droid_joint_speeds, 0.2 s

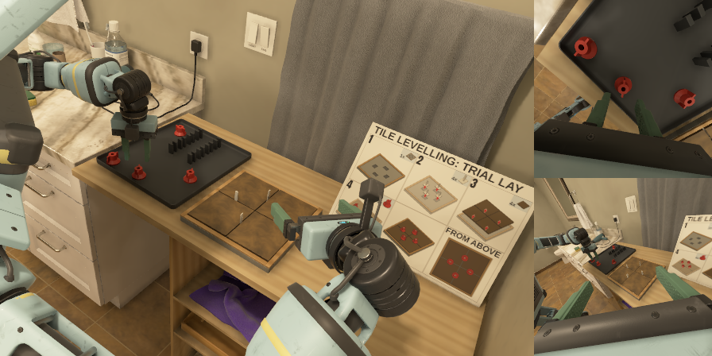R joints 69 52 -14 86 -60 84 -50, 541 -314 324, 23 92 -31, 97 -26 -4, 110. L joints 75 57 -57 119 -107 99 117, 421 282 79, 0 0 -100, 88 -48 1, 44. Torso joints 442. Base. Camera 168 -695 752, 47 66 -59, 85 -50 13

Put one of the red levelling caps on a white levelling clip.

[0.00, 0.00, 0.00, 0.00, 0.00, 0.00, 0.00, 0.00, -0.08, 0.00, -0.13, -0.09, -0.16, -0.16, -0.72, 0.63, 0.000, 0.000, 0.000, 0.00]
